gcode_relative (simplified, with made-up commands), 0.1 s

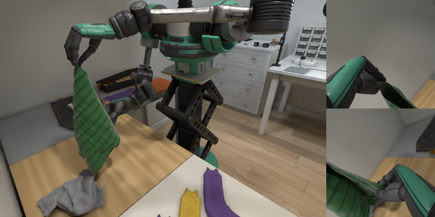R 516 20 935, 85 43 -32, 41 -90 -13, 0, tips 15 40 126, 22 52 126, 4 50 127, -13 47 121, -28 49 110. L 579 59 1195, 52 -25 -82, -74 34 -58, 0, tips 14 -39 126, 20 -51 126, 5 -50 125, -13 -47 122, -28 -49 109. Base. Camera 772 616 1330, -59 -63 -50, -71 70 -5

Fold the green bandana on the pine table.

T1 M100 (thumb) 0.3 2.6 -1.1
T1 M100 (index) -0.1 -1.1 -0.5
T2 G91 G1 X0.0 Y0.0 Z0.0 A0.0 B0.0 C0.0 S0.3
